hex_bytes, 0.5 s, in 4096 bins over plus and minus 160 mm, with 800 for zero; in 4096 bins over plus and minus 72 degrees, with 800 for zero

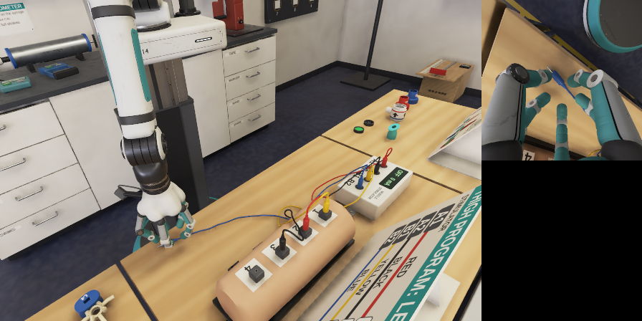R -203 542 475, 1 100 0, 91 -1 41, 49, tips 0 -36 146, 26 -8 146, 18 25 146, -18 25 147, -25 -8 147. Base. Camera 581, -3 58 82, 100 6 0

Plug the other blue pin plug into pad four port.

8047FE9038027F4809B09800800800800800800800800800800800800800800800800800800
